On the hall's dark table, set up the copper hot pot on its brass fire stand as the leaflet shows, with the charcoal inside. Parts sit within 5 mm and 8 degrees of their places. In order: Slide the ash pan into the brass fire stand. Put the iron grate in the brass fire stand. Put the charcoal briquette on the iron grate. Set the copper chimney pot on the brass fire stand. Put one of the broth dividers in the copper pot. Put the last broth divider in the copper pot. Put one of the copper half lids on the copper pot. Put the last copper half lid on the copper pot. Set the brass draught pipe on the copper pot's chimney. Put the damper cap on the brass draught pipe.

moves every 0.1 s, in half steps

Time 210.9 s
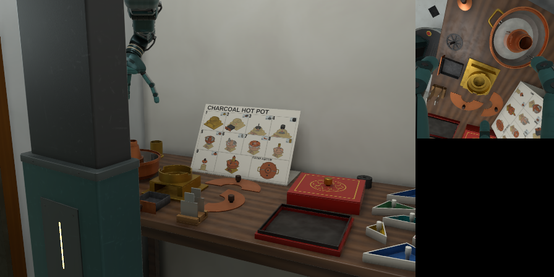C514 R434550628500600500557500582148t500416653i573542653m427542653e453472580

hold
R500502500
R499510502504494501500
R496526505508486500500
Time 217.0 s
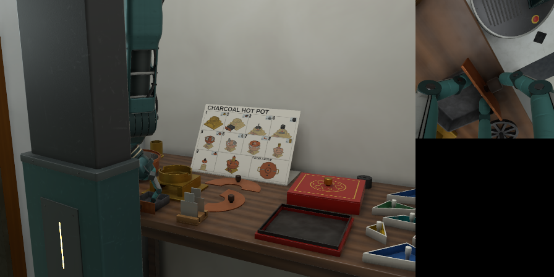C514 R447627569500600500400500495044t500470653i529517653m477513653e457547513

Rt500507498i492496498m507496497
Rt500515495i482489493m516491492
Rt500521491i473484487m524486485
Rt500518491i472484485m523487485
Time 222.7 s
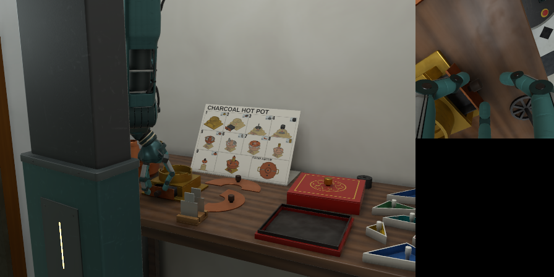C514 R456619586500600500400500494054t500465653i530518653m469518653e456543524

R507528510
R514514529
R517504534
R515500527
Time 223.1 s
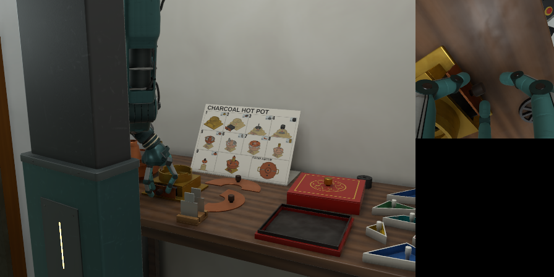C514 R458622591500600500400500494052t500465653i530518653m471517652e456541530

R514500523m499501501
R512500522m498501501
R506500514
R503500509
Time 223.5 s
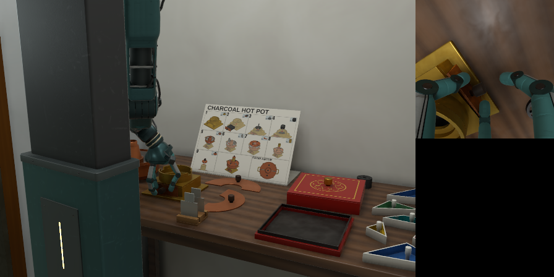C514 R460622594500600500400500494052t500465653i530518653m471517653e456539534

Rt500500499
hold
Rm496502501
R499492498
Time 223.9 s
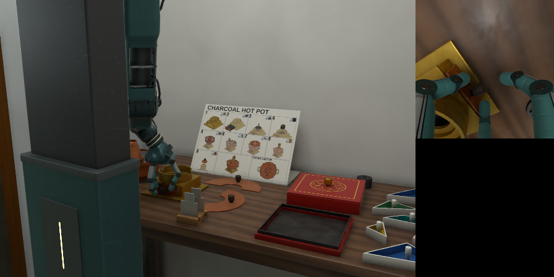C514 R460622595500600500400500494052t500465652i530518653m471517653e456539534

R497476491
R485464487500498500500t500504501i495497500m506497500
R469454493500494500500t500510501i490494500m512493500
R449458495500486500500t500511500i489494500m512493499
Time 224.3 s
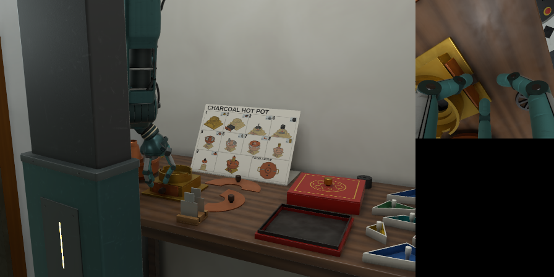C514 R457615593500600500400500492044t500470653i526515653m474515653e456541530

R426470497500478500500t500503499i496498499m504498498
R413478497498474499500t500510497i488493495m512493495
R408480500498474499500t500504500i497498500m503499500
R409484498499474502500t500506498i492495497m508495497
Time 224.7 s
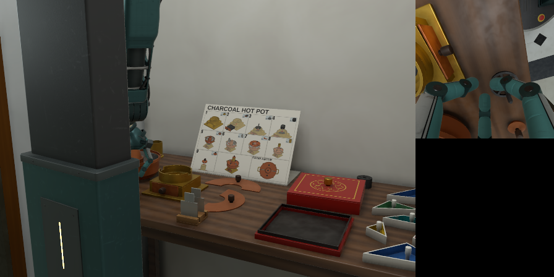C514 R439609593501600500403501474020t500480651i515509650m485509650e449540529

R413488497499474502500t500498501i502501502m497501502
R428492497500480500500t500503499i497498499m503498499
R446494499500486500500t500509497i490494495m510494495
R469498499499490502500t500499501i501500501m499500501
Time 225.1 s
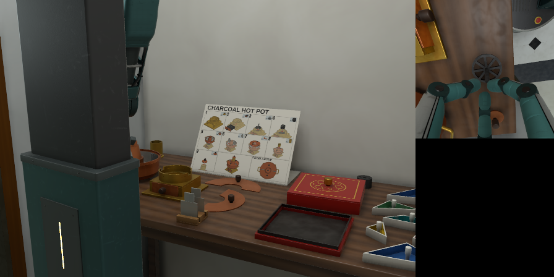C514 R423607592501600500409501459012t500484650i512507650m488507649e442538531

R487498500i506503503m494503503
R498500499t500494503
hold
hold
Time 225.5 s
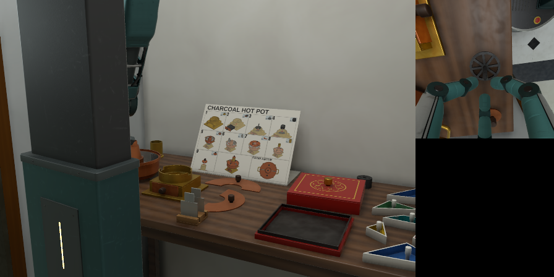C514 R421607592500600500410500457023t500479653i517510652m483510652e441538531

R502522499t500501500i499500500m501500500
R502542499t500505498i494497497m506497497
R500550500t500502500i498499500m502499500
R499548502t500503499i496498499m503498499
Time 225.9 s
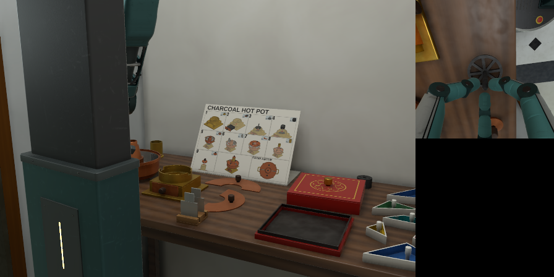C514 R421614592500600500409500457016t500483652i514508651m486508651e440537532

R500540500t500507497i491495496m509495496
R500528500t500501500i499499500m501500500
R500514500t500504499i495497498m505497498
Rt500497503i505503503m495503503
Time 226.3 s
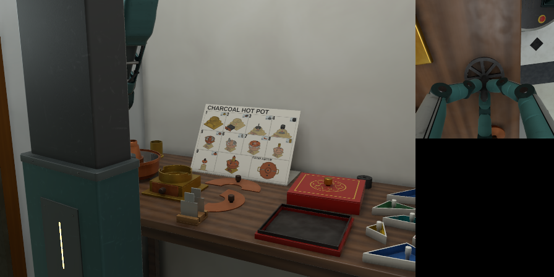C514 R421621592500600500409500457008t500486651i510506650m490506650e438534535

Rt500497502
Rt500499500i501501500m498501501
Rt500507496i490494495m509495495
Rt500502500i498499500m501499500
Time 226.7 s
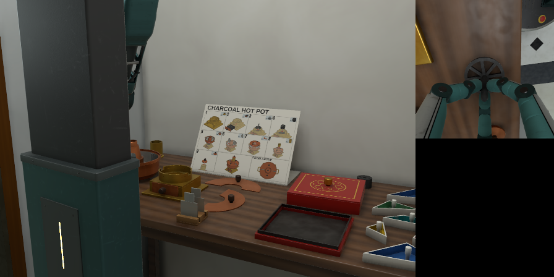C514 R421621592500600500410500457007t500487650i510506650m490506650e439534535

Rt500502502i499499502m502499502
Rt500501500i498499499m502499499
Rt500506496i491495494m510494494
Rt500510494i487492491m513492491
hold
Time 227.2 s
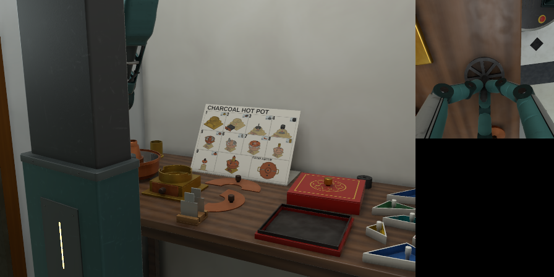C514 R421621592500600500410500457005t500488651i509505650m491505651e439534535

Rt500511494i487492492m513492492
hold
hold
R502480501t500511494i486492491m514492491
